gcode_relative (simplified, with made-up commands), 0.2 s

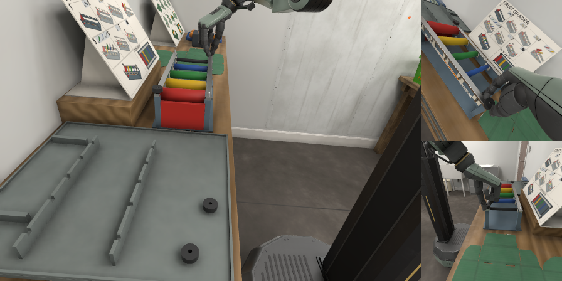R 466 -535 992, 0 0 -100, 94 34 0, 0, tips 4 42 149, 36 69 150, 9 53 85, -13 49 75. Base. Camera 485 516 1268, -4 -83 -55, -100 0 8

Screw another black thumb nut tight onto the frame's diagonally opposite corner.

M100 (thumb) 2.1 -1.7 0.1
M100 (index) -1.2 0.7 0.1
